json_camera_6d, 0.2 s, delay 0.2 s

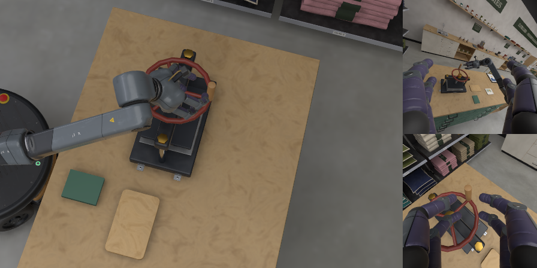R -23 -114 1828, 54 -2 84, 50 81 -31, 46, tips 22 -36 176, 22 29 176, -22 29 176, -22 -29 176. L -413 -646 1658, 75 66 -4, -48 51 -71, 151, tips 22 88 176, 22 -88 176, -22 -88 176, -22 88 176. Camera 1998, 7 -38 -92
{"right": {"position": [-0.023, -0.114, 1.828], "rotation": [0.676, -0.585, -0.448, 0.499, 0.811, -0.306], "gripper": 0.046, "thumb": [0.022, -0.036, 0.176], "index": [0.022, 0.029, 0.176], "middle": [-0.022, 0.029, 0.176], "ring": [-0.022, -0.029, 0.176]}, "left": {"position": [-0.413, -0.646, 1.658], "rotation": [0.450, -0.555, -0.700, -0.481, 0.510, -0.713], "gripper": 0.151, "thumb": [0.022, 0.088, 0.176], "index": [0.022, -0.088, 0.176], "middle": [-0.022, -0.088, 0.176], "ring": [-0.022, 0.088, 0.176]}}

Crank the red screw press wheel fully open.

{"right": {"position": [0.013, -0.120, 1.882], "rotation": [0.698, -0.576, -0.425, 0.491, 0.817, -0.302], "gripper": 0.030, "thumb": [0.022, -0.031, 0.176], "index": [0.022, 0.030, 0.176], "middle": [-0.022, 0.030, 0.176], "ring": [-0.022, -0.030, 0.176]}, "left": {"position": [-0.413, -0.646, 1.659], "rotation": [0.450, -0.555, -0.700, -0.481, 0.510, -0.713], "gripper": 0.151, "thumb": [0.022, 0.088, 0.176], "index": [0.022, -0.088, 0.176], "middle": [-0.022, -0.088, 0.176], "ring": [-0.022, 0.088, 0.176]}}
